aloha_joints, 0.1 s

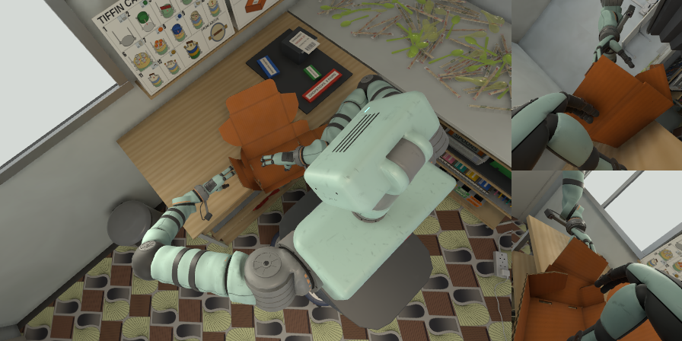R joints 52 44 -80 141 25 -89 97, 333 -12 876, 25 17 -95, 74 60 31, 72, tips 13 -3 104, 18 82 105, 4 82 105. L joints 69 57 -107 84 9 62 18, 430 125 817, 0 -68 -73, 0 73 -68, 71, tips 13 2 105, 18 -81 105, 3 -81 105. Torso joints 243. Base. Camera 67 208 1764, 32 -17 -93, -66 -75 -9
[1.212, 1.002, -1.870, 1.468, 0.150, 1.082, 0.307, 0.88, 0.013, 0.002, 0.105, 0.018, -0.081, 0.105, 0.003, -0.081, 0.105, 0.914, 0.766, -1.393, 2.461, 0.433, -1.554, 1.688, 0.90, 0.013, -0.003, 0.104, 0.018, 0.082, 0.105, 0.004, 0.082, 0.105, 0.243, 0.000, 0.000, 0.000]

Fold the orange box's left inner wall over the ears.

[1.212, 1.004, -1.870, 1.472, 0.151, 1.080, 0.306, 0.87, 0.013, 0.002, 0.105, 0.017, -0.082, 0.105, 0.003, -0.081, 0.105, 1.101, 0.995, -1.437, 2.380, 0.623, -1.075, 1.379, 0.90, 0.013, -0.003, 0.104, 0.018, 0.082, 0.105, 0.003, 0.083, 0.105, 0.243, 0.000, 0.000, 0.000]
